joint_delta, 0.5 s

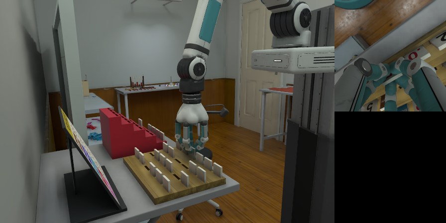R joints -27 48 112 0 20 5, 476 215 34, 0 0 -100, 93 37 0, 11, tips 0 -11 145, 12 -6 145, 8 12 146, -8 12 146, -12 -6 146. Torso joints 879. Camera 596 968 324, -5 -98 -22, -100 6 -3

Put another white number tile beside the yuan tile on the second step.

R526395531515574461489t500500500i498502499m499496498r502496498l502502499
